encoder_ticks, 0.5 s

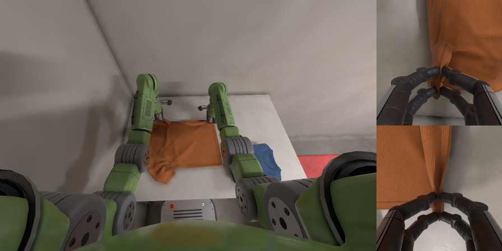R joints -3 14 41 42 40 -119 42, 590 -175 50, 0 0 -100, 100 2 0, 0, tips 18 -9 145, 18 7 144, -18 8 144, -18 -8 144. L joints -6 9 52 48 127 139 135, 570 144 126, 0 0 -100, -100 -3 0, 0, tips 19 8 145, 18 -6 144, -18 -8 145, -18 8 145. Torso joints 727. Base. Head -3 58. Camera 103 -4 779, 53 -3 -85, -5 -100 0
2018,2211,2513,2520,2505,692,2523,0,18,-9,145,18,7,144,-18,8,144,-18,-8,144,1976,2146,2639,2597,3488,3634,3581,0,19,8,145,18,-6,144,-18,-8,145,-18,8,145,727,0,0,2048,2014,2707

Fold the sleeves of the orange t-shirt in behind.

2018,2195,2517,2531,2504,694,2516,0,18,11,134,18,-19,128,-18,-20,127,-18,19,128,1972,2096,2656,2632,3483,3641,3588,0,19,-11,134,18,20,128,-18,20,127,-18,-20,128,727,0,0,2048,2015,2707
